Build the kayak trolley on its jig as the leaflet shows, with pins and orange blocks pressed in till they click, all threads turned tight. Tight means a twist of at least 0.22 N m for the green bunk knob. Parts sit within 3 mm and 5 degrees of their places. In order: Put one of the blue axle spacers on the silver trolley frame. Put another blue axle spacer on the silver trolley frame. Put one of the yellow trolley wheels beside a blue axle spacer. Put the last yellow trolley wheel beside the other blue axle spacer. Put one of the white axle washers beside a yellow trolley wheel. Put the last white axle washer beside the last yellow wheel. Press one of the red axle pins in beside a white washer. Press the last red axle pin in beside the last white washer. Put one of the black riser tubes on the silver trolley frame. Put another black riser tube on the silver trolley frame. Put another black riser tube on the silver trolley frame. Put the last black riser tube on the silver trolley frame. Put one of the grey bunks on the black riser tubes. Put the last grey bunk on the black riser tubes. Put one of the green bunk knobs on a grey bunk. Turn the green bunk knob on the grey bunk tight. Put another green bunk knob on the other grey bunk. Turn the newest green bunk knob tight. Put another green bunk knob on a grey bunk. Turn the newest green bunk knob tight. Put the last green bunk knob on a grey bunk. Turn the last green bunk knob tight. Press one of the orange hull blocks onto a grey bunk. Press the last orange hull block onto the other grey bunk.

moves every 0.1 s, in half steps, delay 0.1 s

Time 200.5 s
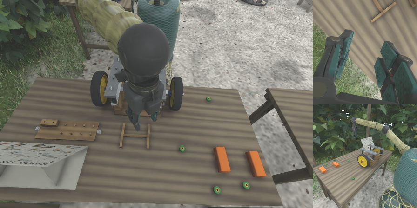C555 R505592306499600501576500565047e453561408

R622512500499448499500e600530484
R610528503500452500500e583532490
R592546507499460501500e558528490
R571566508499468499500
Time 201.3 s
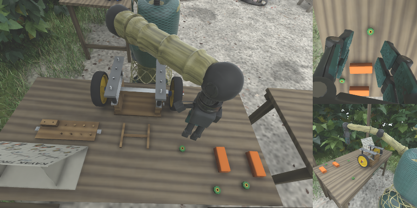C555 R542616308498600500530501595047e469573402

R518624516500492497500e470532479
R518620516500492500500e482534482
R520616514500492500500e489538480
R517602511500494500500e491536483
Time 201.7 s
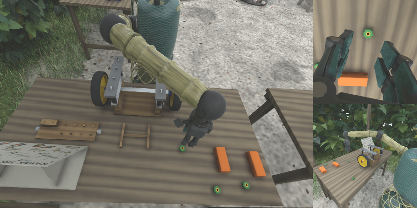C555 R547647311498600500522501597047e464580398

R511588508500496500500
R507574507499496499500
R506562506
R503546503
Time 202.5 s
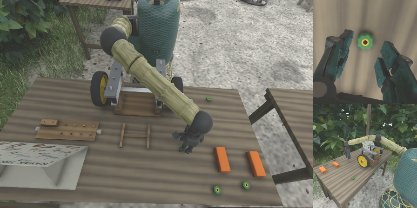C555 R549670313499600499520501598047e464588394

hold
hold
hold
R500504500e497508497
R500510500
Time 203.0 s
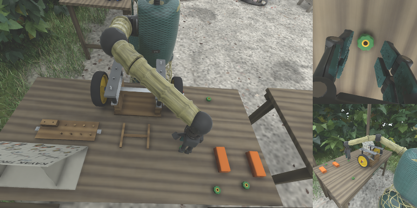C555 R549670313499600499520501598047e464589394

R499520501501500499500
R500528503
R501534501
R501534501
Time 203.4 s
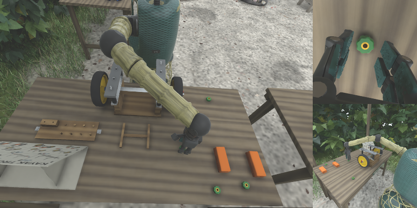C555 R549676313499600500520500598047e463592393

R501528501
R500522500501498499500
R500516500
R500510500500500500500
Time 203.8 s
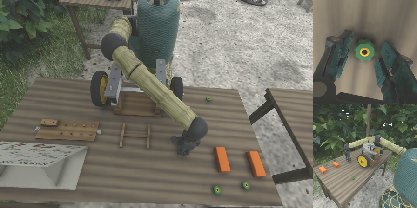C555 R549681313500600501519500598047e464594392

hold
hold
R500500500500500500471
hold
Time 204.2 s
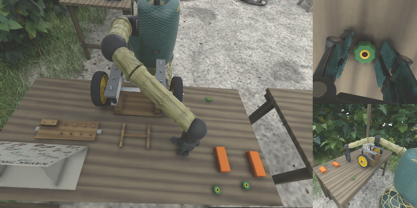C555 R549682313500600500519500598046e464594392

hold
hold
hold
hold
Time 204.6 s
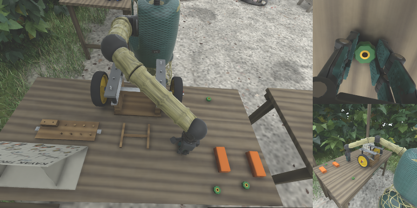C555 R549682313500600500519500598030e464594392

R500492500e496502499
R500482500e497498500
R500468500e499488504
R497454503500498500500e496478507
R487442507500490500500e483470509
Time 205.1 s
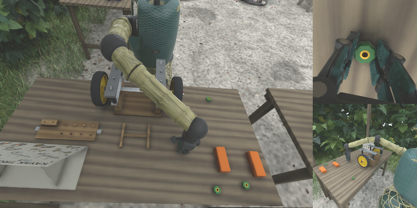C555 R549675313500600500518500598030e463592393

R473436510500480500500e467466510
R453434516500464500500e445462513
R435432526500448500500e424460514
R415430531501434501500e401464520
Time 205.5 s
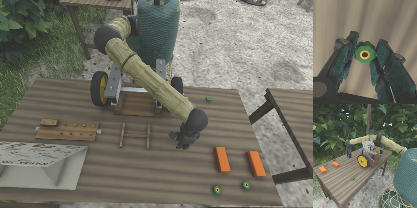C555 R540661317500600499492501600030e451583396

R401430537501424501500e388468524
R395432540501418501500e380474530
R397432544501418501500e384478534
R400436552501422501500e385482538
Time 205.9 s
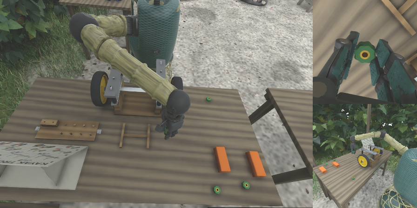C555 R521648325499600499444501583030e426577403

R407440562501426501500e390484543
R414442572501430501500e394486547
R419448584501436501500e398490551
R427452596501442501500e400494555
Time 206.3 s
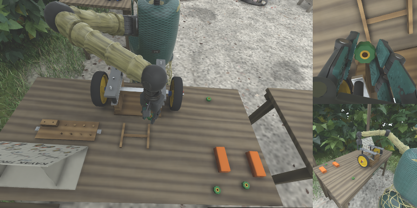C555 R501635339500600498409501542030e402574414

R432456605501446501500e404500557
R436458609503450500500e411502558
R438460610504450501500e415504559
R439460612504450501500e419508561
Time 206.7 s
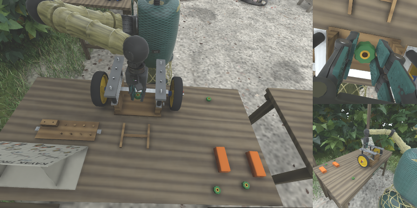C555 R487626362500600498400501503030e382574427

R439460612501450501500e421512562
R436458612501450501500e424518562
R438458610504450501500e429520562
R442464606504454501500e436522561
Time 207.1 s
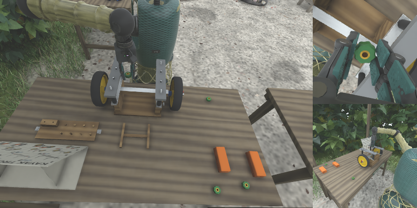C555 R474617386501600498406500466030e365578442

R448468598504456501500e443522557
R455476582501462501500e456520547
R463486565501470501500e463520537
R476496547504480501500
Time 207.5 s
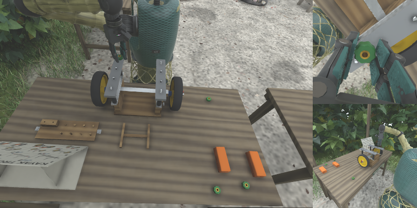C555 R463611406501600498421499439030e354583453

R484506530503488500500
R494512514501494501500
R499514504
R501512501
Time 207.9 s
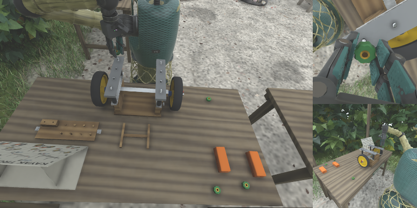C555 R460613412500600499426500432030e352585455

R501508501
R500504500
hold
hold
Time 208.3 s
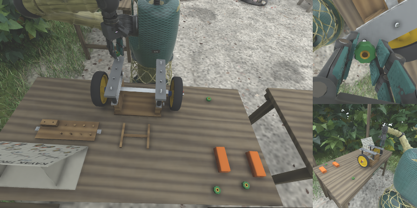C555 R460614412500600499426500433030e351585455

hold
R503500500500498500500
R503504500500496500500
R504508501500496500500
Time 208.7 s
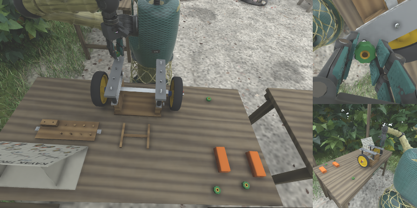C555 R460615412500600499427500431030e351585455

R503512503500494500500
R503514503
R503516500500496500500
R503516500
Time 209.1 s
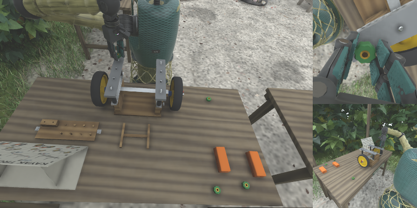C555 R460618412500600499430500429030e351586455

R501514501
R501514501500500500500
R501512501
R503508500
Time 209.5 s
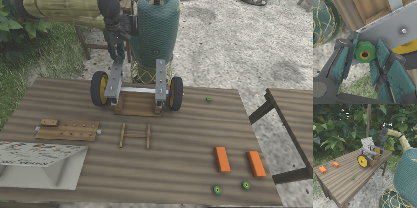C555 R460620412500600500430500429030e351587455

R503504500500504500500
R503502500500526500500
R503502500500554500500
R503502500500580500500e501490507
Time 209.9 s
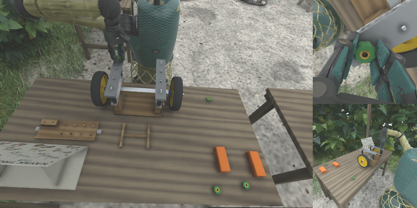C555 R460621412500600500417499444030e351586455

R503502500500598500500
R503502500500606500500
R503502500499606501500e501478513
R503502500499606501500
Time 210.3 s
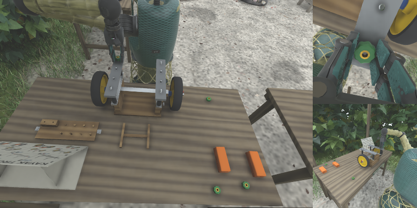C555 R460621412499600500401499516030e351582458

R503502500499606501500
R503502500499606501500e503478514
R503502500499606501500
R503502500499608501500
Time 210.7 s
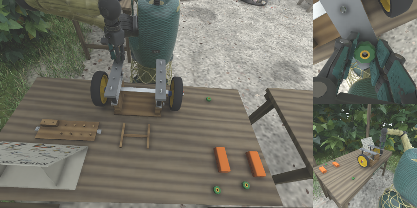C555 R460621412499600500442500582030e352577461

R503502500499608501500e507474516
R503502500499608501500
R503502500499606501500e510472516
R503502500500606503500
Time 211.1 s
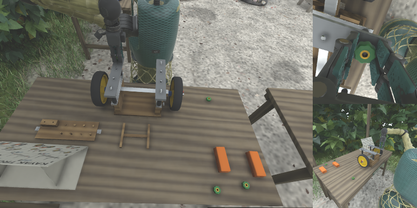C555 R460621412499600500518500598030e353572465

R503502500500608503500e511468517
R503502500499608501500
R503502500499606501500
R503502500500606503500e516464521
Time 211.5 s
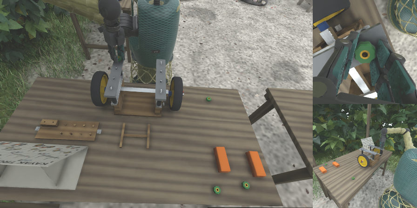C555 R460621412499600501583500556030e356565470

R503502500500606503500
R503502500499606501500e517460525
R503502500499608501500
R503502500500608503500e523456528
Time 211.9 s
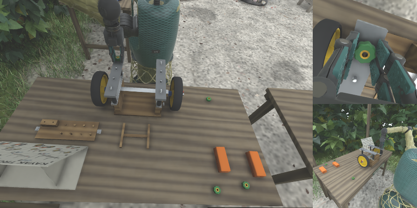C555 R460621412500600501598500479030e359557476

R503502500500606503500
R503502500500606503500e531450534
R503502500500602503500e530454530
R503502500500588503500e511484508
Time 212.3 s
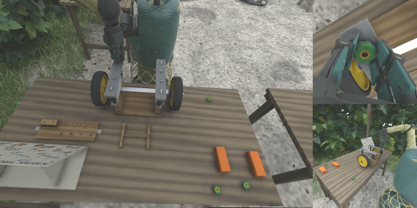C555 R460621412500600500547500412030e364548483

R503502500500568503500e491516483
R503502500501538501500e489520480
hold
hold
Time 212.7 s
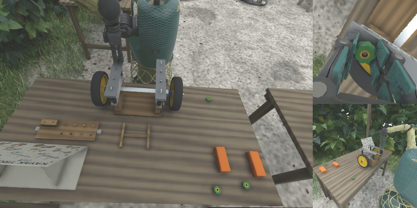C555 R460621412500600500524500403030e362550481

hold
R503500500500500500500
hold
hold
hold
R503500500500500500500
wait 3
R503500500501472501514e477542466
R503502500501442501500e460580438
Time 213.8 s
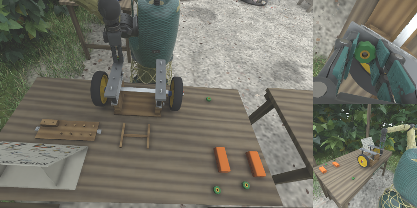C555 R460621412500600500526500403031e361554478

R500504497501418499500e466574446
R500500500501402499500
R503498503500396500500e486538472
R501500501501394501500
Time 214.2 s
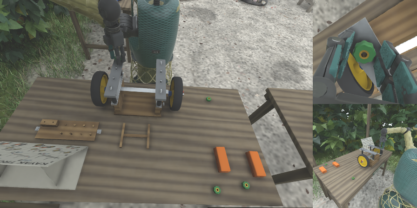C555 R461621412500600501579501439044e355566469

R499502499503394500500e491532475
R500500500501394499500
R501498501500396500500e493530479
R501498501500396500500
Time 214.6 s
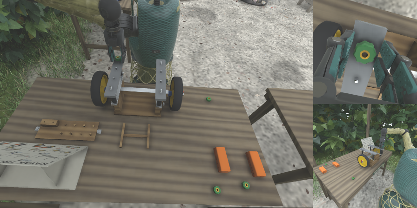C555 R460621412499600501599501514044e353572464

R501502499501400499500e499512490
R500500500501406501500
R501498501500404500500
R503500500500400500500e494526483
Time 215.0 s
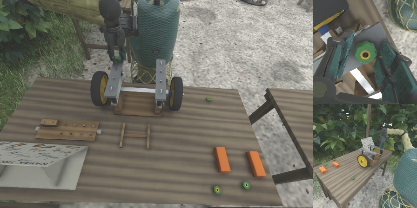C555 R460621412498600500563501577044e353575462

R500502500500396500500
R500500500501394501500
R501498501501396501500e496526482
R503500500501396499500
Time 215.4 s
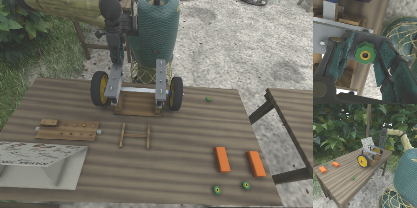C555 R460621412498600500490500599044e352581458

R500502500501394499500
R500500500500394500500
R501498501500396500500e499524484
R503500500501396501500
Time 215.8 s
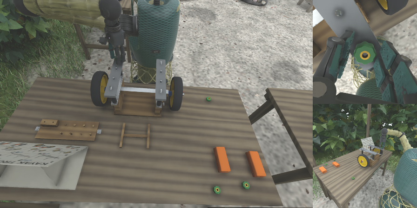C555 R461621412499600499422500562044e351586455

R500502500501396501500
R501500501501394499500e499524487
R501498501501394499500
R500500497500396500500
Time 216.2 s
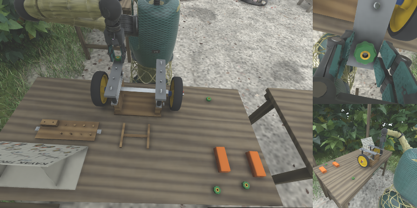C555 R461621412500600499401500488044e351591453

R501500499500408500500
R501500501501426501478e500516489
R501500501501472501500
R500500500500526500500
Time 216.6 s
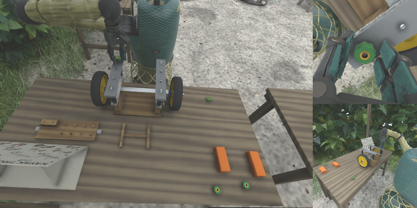C555 R461621412500600500426499433036e351593451

R501500501500568500500
R501500501500594500500e499486510
R501500501500604500500
R501500501499606501500
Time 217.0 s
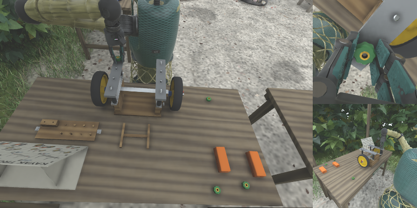C555 R460622412500600500402500480030e351590453

R501500501499606501490e501480513
R501500501499606501500
R501500501499608501500
R503500500499606501500e503478511
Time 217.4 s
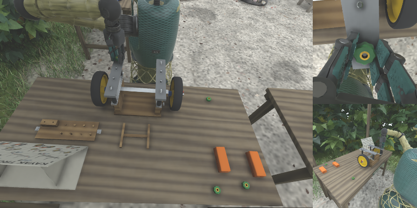C555 R460622412499600500418499557030e351585456

R503500500499606501500
R503500500499606501500e504478510
R503500500499606501500
R503500500499606501500
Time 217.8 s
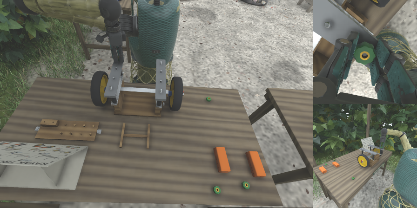C555 R460622412499600500494500600030e352580459

R503500500499604501500e506476514
R503500500499604501500
R504500499499606501500e506476514
R504500499499606501500
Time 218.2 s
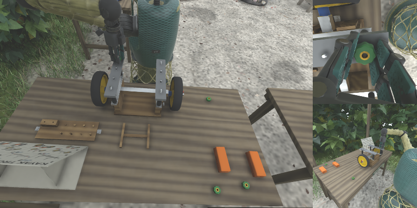C555 R460622412499600501567500575030e353575462

R504500499499606501500e507472516
R504500499499606501500
R503500497497604503500e509470520
R503500497497604503500
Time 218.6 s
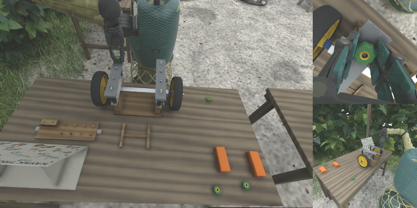C555 R460622412500600501600500505030e354570467

R503500497499606501500e513466521
R503500497499606501500
R501500499500606503500e514464523
R501500499500604503500
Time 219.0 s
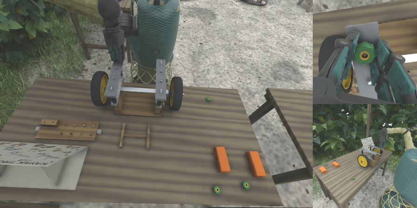C555 R460622412501600501573500432030e356563472

R501500499500592503500e508486506
R501500499500576503500e494522480
R501500499500548503500e491526477
hold
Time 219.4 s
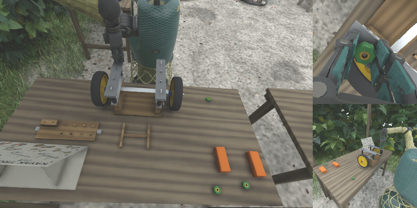C555 R460622412501600500526500403030e355564471

hold
R501500499501474501514
R501500499501444501500e496516484
R501500499501418501500
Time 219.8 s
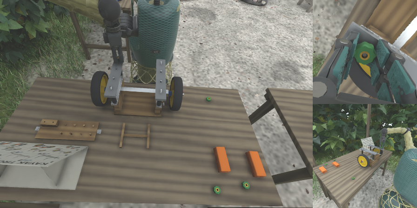C555 R460622412500600500537500407035e355566469

R501500501501402501500e493528476
R500498503500396500500
R500500500500396500500e493528479
R500500500501394501500
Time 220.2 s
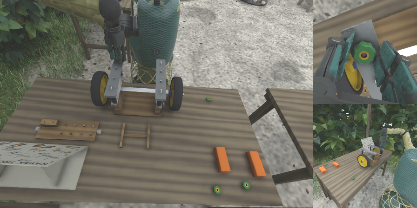C555 R460622412500600501589501455044e353572465

R503500500503394500500e496526479
R501500501501396499500
R500500500500396500500e496526482
R500500500500394500500
